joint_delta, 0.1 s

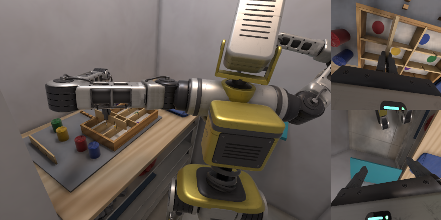R joints 127 46 -92 121 -55 97 -103, 308 -147 302, 0 0 -100, 0 100 0, 110. L joints 80 119 -89 118 -88 82 63, 206 510 101, -2 -3 -100, 90 -44 0, 5. Torso joints 377. Base. Camera -481 190 582, 86 5 -51, 10 -99 7

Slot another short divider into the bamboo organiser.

L499499495500498494500495
